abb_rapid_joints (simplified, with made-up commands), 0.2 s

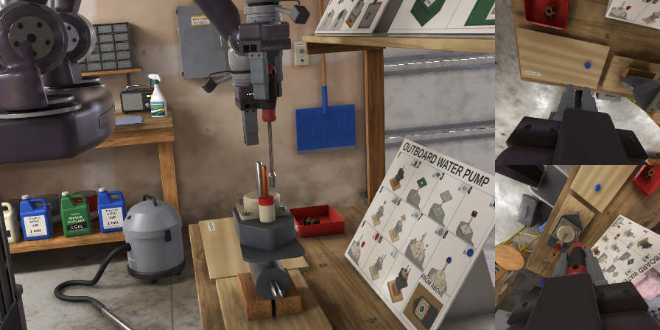R joints -19 19 20 92 -1 50 -115, 442 -58 416, -1 -1 -100, 71 71 -2, 31. L joints -1 10 63 72 0 34 1, 437 186 284, 1 0 -100, 0 -100 0, 19. Torso joints 997. Base. Camera 267 -1110 533, 12 97 -23, 99 -14 -7
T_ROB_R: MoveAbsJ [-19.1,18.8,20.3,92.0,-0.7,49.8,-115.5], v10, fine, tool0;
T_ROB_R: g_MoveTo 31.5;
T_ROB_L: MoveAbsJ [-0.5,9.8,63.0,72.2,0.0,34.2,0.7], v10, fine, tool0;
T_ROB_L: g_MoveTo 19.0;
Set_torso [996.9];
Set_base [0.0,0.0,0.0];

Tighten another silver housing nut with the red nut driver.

T_ROB_R: MoveAbsJ [-18.5,19.5,20.8,91.8,-0.8,48.8,-116.5], v50, fine, tool0;
T_ROB_R: g_MoveTo 0.3;
Set_base [0.2,-0.1,0.0];
